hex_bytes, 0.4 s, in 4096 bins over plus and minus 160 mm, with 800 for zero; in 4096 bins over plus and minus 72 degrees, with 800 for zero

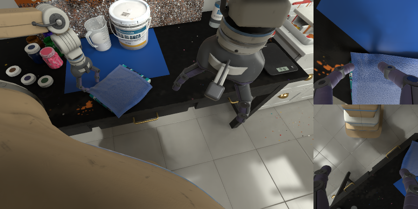R 107 283 176, 0 100 0, -85 0 53, 126, tips 0 -74 146, 0 74 147. L -297 578 444, 0 100 0, 55 0 83, 44, tips 0 31 146, 0 -29 146. Camera 1387, 0 86 50, 100 0 0

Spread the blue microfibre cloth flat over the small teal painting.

8008008008008008000008008008008008008007D77E1548800800800A1A800800800800800800
